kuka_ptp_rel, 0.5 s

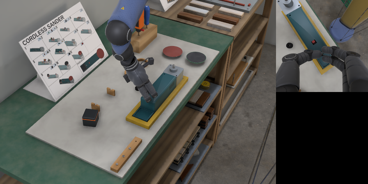R joints 92 13 -124 93 -74 17 42, 643 -85 111, -34 -22 -91, -56 83 0, 0, tips 0 -12 159, 15 8 159, -15 11 161. Torso joints 926. Base. Camera 438 1167 1158, 15 -76 -63, -98 -19 0

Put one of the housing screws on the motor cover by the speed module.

PTP_REL {A1 -0.14, A2 -0.12, A3 -0.05, A4 -0.30, A5 -0.43, A6 0.16, A7 -0.12}
